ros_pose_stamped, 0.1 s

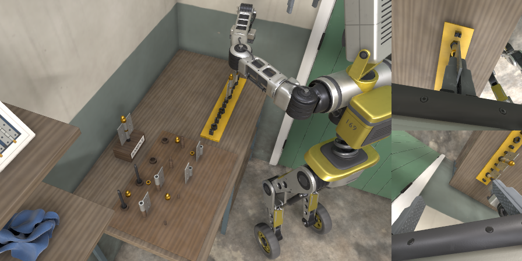R 404 -5 477, 0 0 -100, 0 100 0, 110. L 579 139 195, 0 0 -100, -71 -70 0, 3. Base. Camera -488 846 1082, 59 -26 -76, -40 -92 0
right_pose: {position: {x: 0.4036, y: -0.0045, z: 0.4771}, orientation: {x: 0.000, y: 1.000, z: 0.000, w: 0.000}}
right_gripper: {position: 0.1100}
left_pose: {position: {x: 0.5790, y: 0.1385, z: 0.1945}, orientation: {x: -0.923, y: 0.385, z: -0.001, w: 0.001}}
left_gripper: {position: 0.0026}
base: {forward: 0.0000, left: 0.0000, turn_left: 0.000}

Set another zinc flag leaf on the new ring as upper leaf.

right_pose: {position: {x: 0.4036, y: -0.0049, z: 0.4771}, orientation: {x: 0.000, y: 1.000, z: 0.000, w: 0.000}}
left_pose: {position: {x: 0.5790, y: 0.1382, z: 0.1625}, orientation: {x: -0.923, y: 0.385, z: -0.001, w: 0.001}}
left_gripper: {position: 0.0000}
